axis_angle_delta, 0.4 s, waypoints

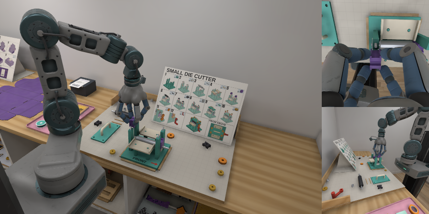R 387 -72 182, 0 -1 -100, -66 -75 1, 32, tips 0 -25 157, 26 0 157, 0 26 157, -26 0 157. Base. Camera -269 -471 711, 78 33 -52, 42 -91 5

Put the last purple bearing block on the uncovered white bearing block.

position: 0.0 0.0 -0.8; rotation: -0.98 0.21 -0.01 0.5; gripper: 1.7; thumb: 0.0 0.4 -0.2; index: -0.6 0.0 -0.2; middle: 0.0 -0.8 -0.3; ring: 0.6 0.0 -0.2
base: 0.0 0.0 0.0
